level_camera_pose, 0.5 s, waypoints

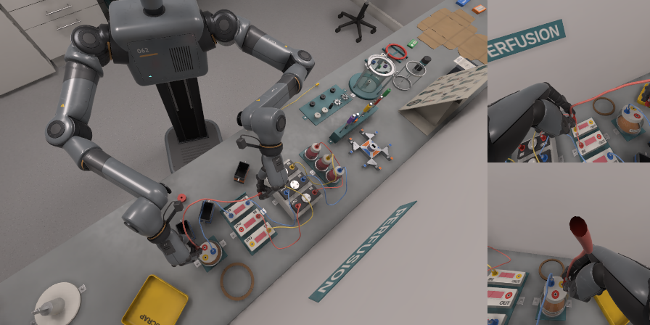R -108 789 44, 38 91 14, 33 1 -94, 0, tips 14 41 122, 25 60 127, 6 47 121, -14 42 56. L 93 685 202, -29 93 -23, -61 0 80, 0, tips 17 -43 122, 25 -62 127, 6 -33 114, -14 -43 56. Base. Camera 1780, 5 92 40, 100 -6 0
R473697261538591514533501406000t500500500i500500500m500500500r500500500 L523671301471593477439500580000t500500500i500500500m500500500r500500500 B500500500

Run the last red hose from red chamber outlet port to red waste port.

R473706261538591514533501406000t511545468i497466483m500485490 L523686301472593477439501579000t510461475i497543475m500504497
